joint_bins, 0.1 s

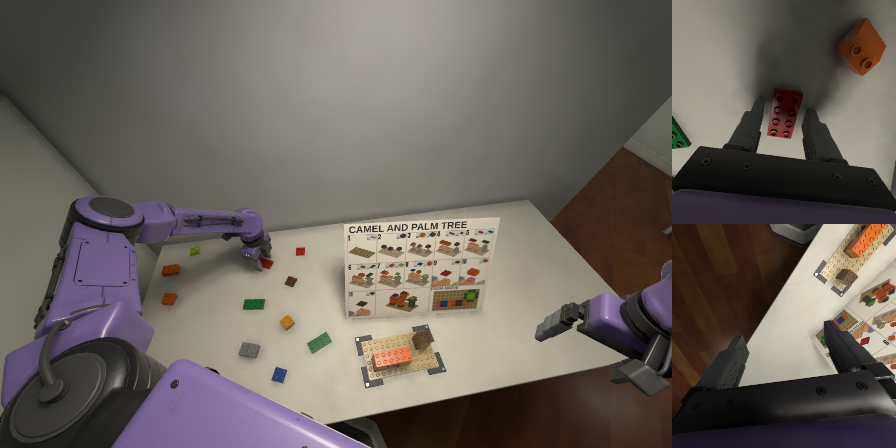R joints 153 80 36 132 67 109 -152, 370 -300 1086, 0 0 -100, 26 97 0, 94. L joints 86 58 49 78 -67 -54 -57, 484 437 773, 0 0 -100, 100 4 0, 49. Torso joints 823. Base. Camera 123 28 1535, 61 23 -76, 35 -93 0

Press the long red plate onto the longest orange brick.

128 128 128 128 128 128 128 255 128 128 128 129 128 128 128 23 128 128 128 128
